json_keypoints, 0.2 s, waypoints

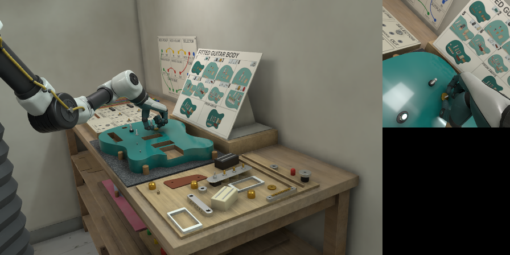R 570 -380 894, 1 0 -100, 76 -65 1, 7, tips 16 32 108, 19 62 108, 7 44 72, -10 42 64, -22 41 58. Base. Camera -585 -780 1272, 93 22 -30, 20 -98 -7
{"arm": {"points": [569.4, -379.8, 1014.1, 560.2, -371.3, 894.0, 580.6, -388.6, 894.2], "thumb": [16.5, 31.6, 107.5], "index": [18.7, 62.4, 108.3], "middle": [6.5, 44.2, 72.0], "ring": [-10.0, 41.8, 63.7], "little": [-22.0, 40.6, 57.8]}, "base": [0.0, 0.0, 0.000]}

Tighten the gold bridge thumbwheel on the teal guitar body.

{"arm": {"points": [570.0, -379.4, 1013.1, 561.2, -371.1, 893.0, 580.9, -387.8, 893.2], "thumb": [19.5, 29.6, 106.5], "index": [17.7, 64.4, 107.3], "middle": [6.5, 44.2, 71.2], "little": [-21.8, 40.6, 57.9]}, "base": [0.1, 0.2, 0.000]}
